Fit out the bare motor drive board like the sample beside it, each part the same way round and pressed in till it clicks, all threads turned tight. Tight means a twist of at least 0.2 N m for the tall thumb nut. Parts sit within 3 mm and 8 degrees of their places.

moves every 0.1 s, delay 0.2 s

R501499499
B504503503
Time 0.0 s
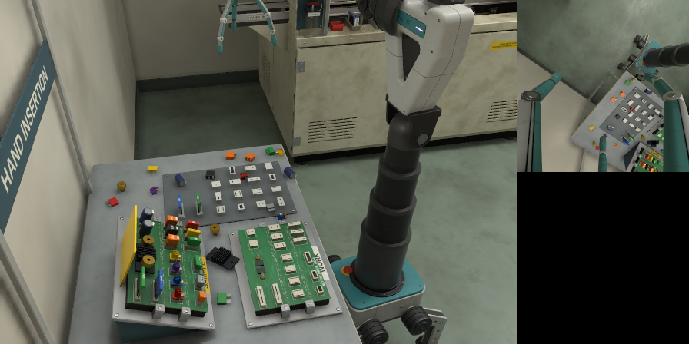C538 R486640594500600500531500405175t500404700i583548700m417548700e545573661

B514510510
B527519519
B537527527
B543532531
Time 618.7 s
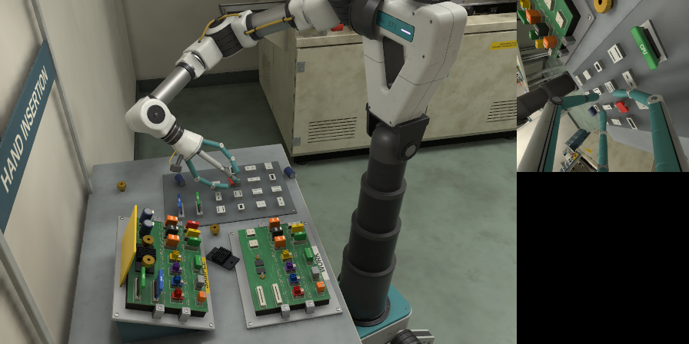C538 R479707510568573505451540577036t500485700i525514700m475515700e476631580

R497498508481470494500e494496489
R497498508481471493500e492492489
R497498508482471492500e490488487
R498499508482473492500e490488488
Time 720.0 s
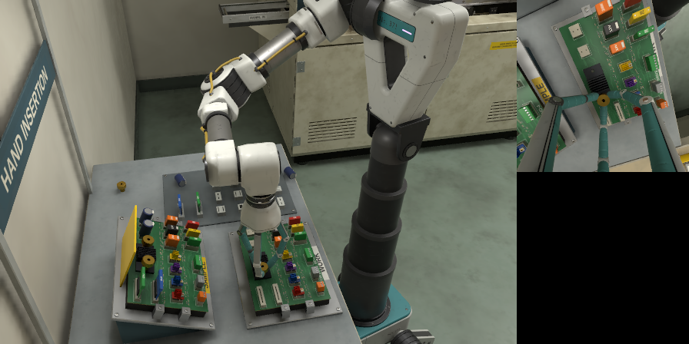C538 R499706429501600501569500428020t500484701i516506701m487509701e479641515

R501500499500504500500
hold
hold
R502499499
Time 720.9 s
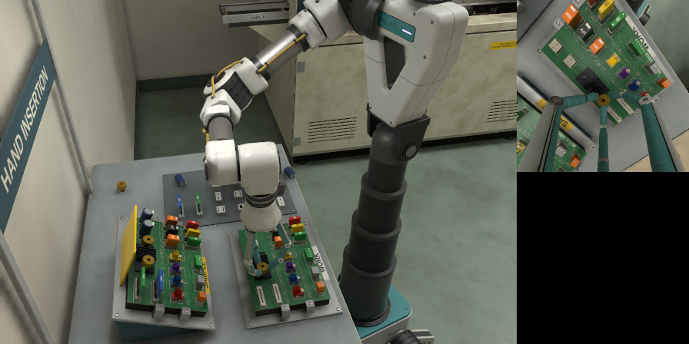C538 R499705429501600501548500413020t500484701i516507701m487509701e480643515

hold
Rt500502499i495497498m501499499
Rt500501500i499500500m500501500
Rt500499500i501501500m499500500
Rt500499500i501501500m499501500
Rt500499499i502501499m498501500
Rt500498500i502501500m497502500
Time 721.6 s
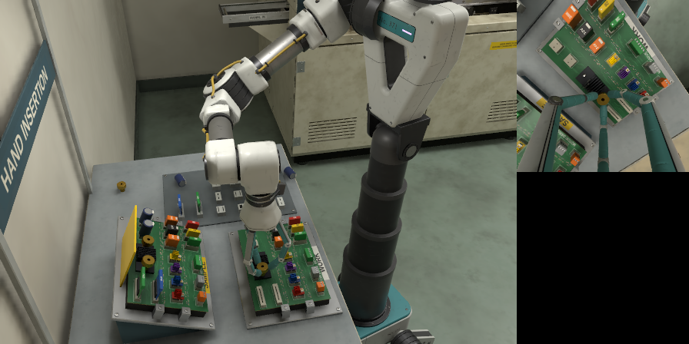C538 R499705429501600501549500413023t500482701i518507702m487509701e480643515

Rt500493499i505504499m493503499
Rt500495499i502504499m495502499
Rt500498499
Ri498501499m500499500
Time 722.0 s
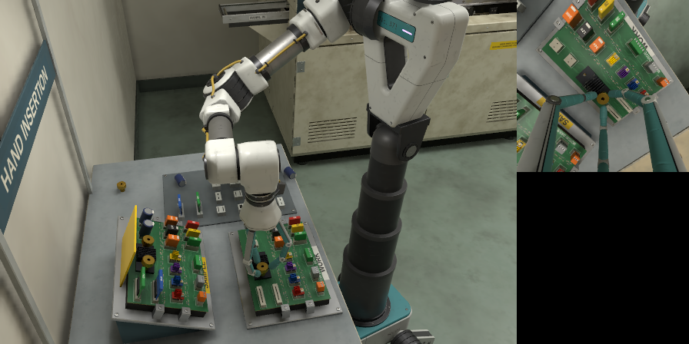C538 R499705429501600501549500413028t500480701i519508701m484511701e480642515

R502500500500488500500t500502500
R502500500500467500500
R501499500499447500500
R501499500499435500500
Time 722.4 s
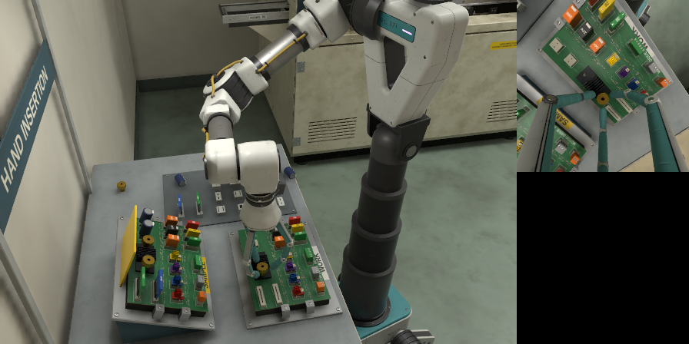C538 R499705429501600501549500413034t500476700i520512700m480512700e480642515

R501499501499430500500
R501500500499428499500
R501499500500428499500
R501499500500428499500
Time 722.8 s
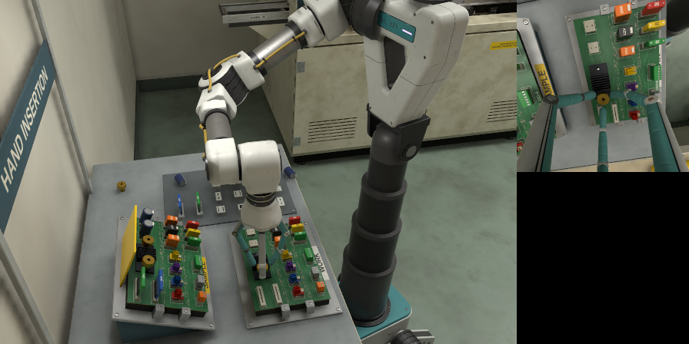C538 R499705429501600501587500451033t500478700i520512700m480511700e477637515

R502499500499427500500
R502499500499427500500e494487500
R502500500499427499500
R501500500499428499500
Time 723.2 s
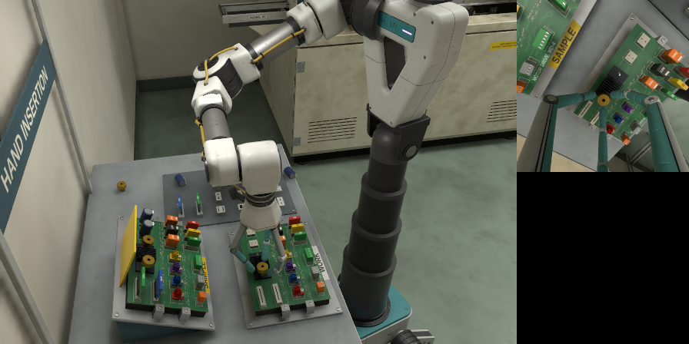C538 R499705429501600501596498528033t500478700i520512700m480511700e474631514

R501500500499428499500
R501499500499428500500
R501499500499427500500
R502499500499427500500
